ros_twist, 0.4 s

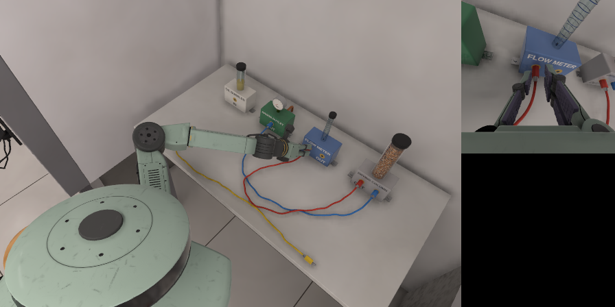R 816 -245 78, 64 -50 -58, -36 -87 34, 24. Base. Camera 40 -238 1026, 56 21 -80, 35 -94 0

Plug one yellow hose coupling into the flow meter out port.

twist: {linear: {x: -0.189, y: -0.017, z: 0.054}, angular: {x: 0.03, y: -0.01, z: -0.73}}
gripper: {position: 0.024}
cmd_vel: {linear: {x: 0.000, y: 0.000}, angular: {z: 0.000}}
